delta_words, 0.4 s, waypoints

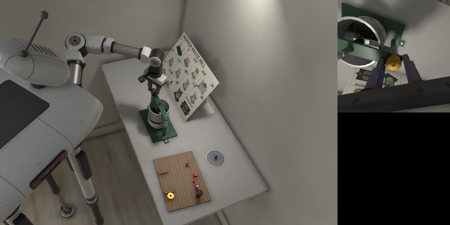R 25 1122 1004, -1 100 0, -81 -1 59, 37. Camera 1304, 7 79 61, 100 -9 0

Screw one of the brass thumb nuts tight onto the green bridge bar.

R right 0 ccw 37 close 37
